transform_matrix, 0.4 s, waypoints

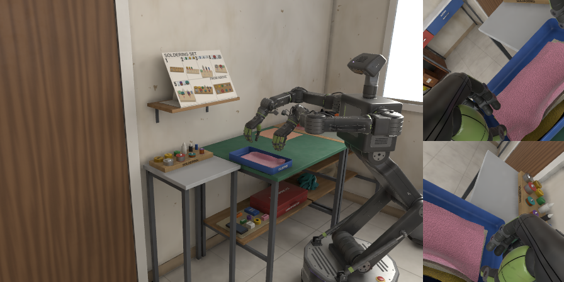R 529 -283 107, -1 -1 -100, 91 40 -1, 23, tips 15 28 125, 21 65 126, 4 66 125, -12 66 122, -27 67 110. L 422 -129 108, 2 1 -100, -93 -38 -2, 23, tips 15 -28 125, 21 -66 125, 4 -65 125, -13 -66 122, -27 -68 109. Base. Camera 986 1555 711, -11 -94 -31, -99 11 0
right matrix: -0.405 0.914 -0.012 0.529 0.914 0.405 -0.006 -0.283 -0.001 -0.014 -1.000 0.107; gripper: 0.023; thumb: 0.015 0.028 0.125; index: 0.021 0.065 0.126; middle: 0.004 0.066 0.125; ring: -0.012 0.066 0.122; little: -0.027 0.067 0.110
left matrix: 0.379 -0.925 0.021 0.422 -0.925 -0.379 0.009 -0.129 0.000 -0.023 -1.000 0.108; gripper: 0.023; thumb: 0.015 -0.028 0.125; index: 0.021 -0.066 0.125; middle: 0.004 -0.065 0.125; ring: -0.013 -0.066 0.122; little: -0.027 -0.068 0.109
base: 0.000 0.000 0.000

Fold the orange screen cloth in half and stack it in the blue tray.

right matrix: -0.404 0.915 -0.010 0.530 0.915 0.404 -0.006 -0.282 -0.001 -0.012 -1.000 0.110; ring: -0.013 0.065 0.121; little: -0.027 0.068 0.110
left matrix: 0.380 -0.925 0.021 0.423 -0.925 -0.379 0.009 -0.129 0.000 -0.023 -1.000 0.110; thumb: 0.015 -0.027 0.125; index: 0.021 -0.065 0.125; middle: 0.004 -0.066 0.125; ring: -0.013 -0.065 0.122
